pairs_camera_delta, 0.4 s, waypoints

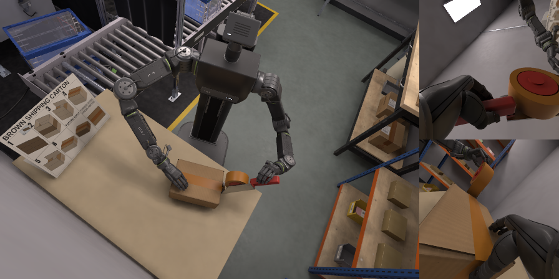R -147 202 1127, 14 67 73, 78 38 -50, 81, tips 13 -10 102, 17 85 105, 3 90 105, -11 90 103, -23 88 86. L 223 187 1036, -65 73 -24, 36 56 74, 17, tips 11 -18 104, 17 -46 104, 3 -49 105, -11 -51 100, -24 -52 92. Base. Camera 1972, 18 -47 -87

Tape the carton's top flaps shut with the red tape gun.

R: position x=+0 y=+1 z=+3 rotation rx=+0.4 ry=-0.1 rz=+0.4 grip=-10 thumb thumb_x=+3 thumb_y=+4 thumb_z=+1 index index_x=-1 index_y=-10 index_z=+2 middle middle_x=+0 middle_y=-1 middle_z=+1 ring ring_x=+0 ring_y=-1 ring_z=+0 little little_x=+0 little_y=-1 little_z=+0 | L: position x=-4 y=+4 z=+6 rotation rx=+0.3 ry=-2.2 rz=+1.5 grip=-15 thumb thumb_x=+16 thumb_y=-49 thumb_z=-29 index index_x=+0 index_y=+8 index_z=-3 middle middle_x=+0 middle_y=+2 middle_z=+0 ring ring_x=+1 ring_y=+6 ring_z=-2 little little_x=-2 little_y=+8 little_z=-2 | base forward=+0 left=+0 turn_left=+0.0
